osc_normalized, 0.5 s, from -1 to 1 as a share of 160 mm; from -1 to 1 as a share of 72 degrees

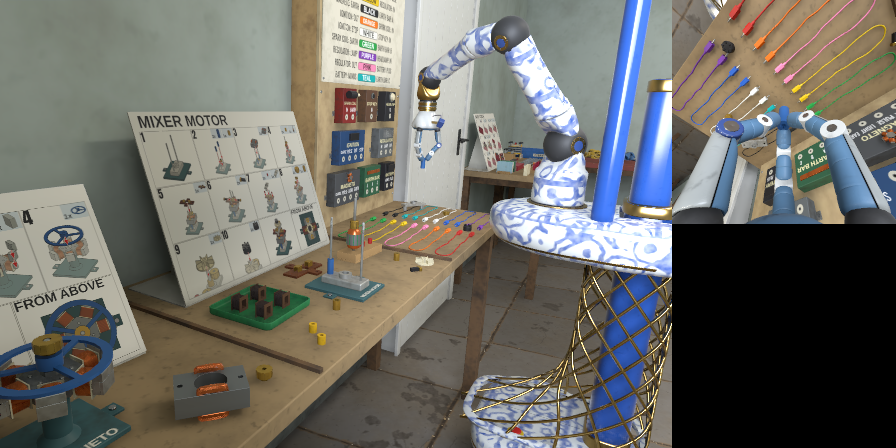R 487 -48 243, 1 0 -100, 94 34 1, 10, tips 0 -13 146, 10 6 146, -12 6 146. Base. Camera -63 1502 412, 48 -84 -25, -87 -50 3

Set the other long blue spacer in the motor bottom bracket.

[0.000, 0.000, 0.000, 0.000, 0.000, 0.000, 1.00, 0.000, 0.000, 0.000, 0.000, 0.000, 0.000, 0.000, 0.000, 0.000, -0.097, 0.576, 0.000]
